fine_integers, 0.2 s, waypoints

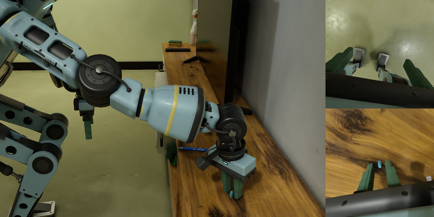R 682 -453 20, 15 9 -98, -53 85 0, 24. L 297 -27 19, 0 1 -100, 0 -100 -1, 110. Camera 395 -1112 546, 14 91 -39, 99 -15 0
68169,-45345,2047,-8132,28549,677,2438,29702,-2731,1897,-31326,-17,64,11000

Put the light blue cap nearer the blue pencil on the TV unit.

68180,-45342,2045,-8131,28555,676,167,29700,-2730,1890,-31326,-16,66,11000
